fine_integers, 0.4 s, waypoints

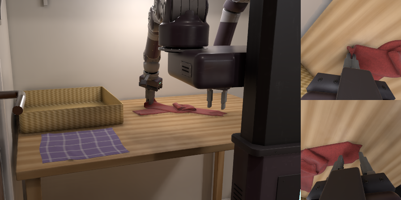R 483 -124 38, 0 0 -100, -69 -72 0, 49. L 666 121 28, 28 -4 -96, -69 -70 -18, 4. Base. Camera -761 492 379, 94 -25 -23, -25 -97 1
48259,-12365,3837,-29143,11670,-4,4861,66617,12124,2827,-27976,11801,-4216,407,0,0,0

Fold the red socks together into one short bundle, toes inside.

48457,-12642,1223,-29195,11482,-7,4861,66654,12118,2795,-27966,11809,-4201,0,5,0,-2
